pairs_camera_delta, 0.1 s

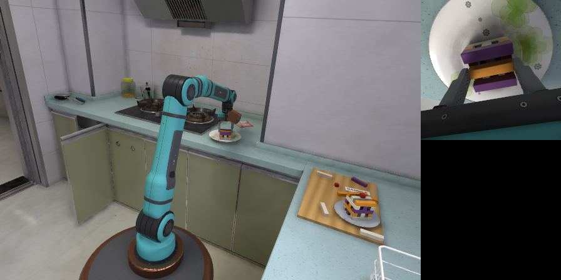R 97 -61 1667, -6 92 40, 100 5 2, 69. Base. Camera 1030, 6 -92 -39

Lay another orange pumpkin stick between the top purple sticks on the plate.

position x=+0 y=+0 z=+0 grip=+14 | base forward=+0 left=+0 turn_left=+0.0
